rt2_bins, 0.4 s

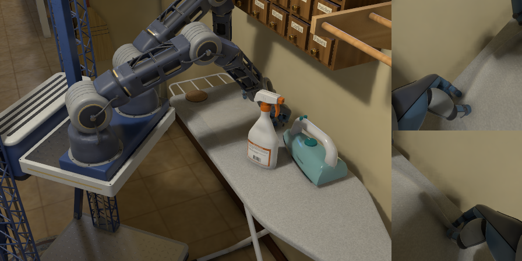R 645 389 889, -8 9 -99, 74 67 0, 0, tips 14 32 102, 14 45 102, 6 37 56, -8 34 51. L 491 547 892, 8 -9 -99, -74 -67 0, 14, tips 13 -19 105, 13 -54 105, 5 -36 62, -9 -34 55. Camera 889 -1002 1825, -31 76 -57, 93 37 -2

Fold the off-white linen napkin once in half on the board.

0 128 128 127 128 128 128 255 128 129 128 128 127 128 128 128 127 128 129 126 128 128 128 128 128 128 227 128 130 128 128 133 128 128 128 128 128 128 128
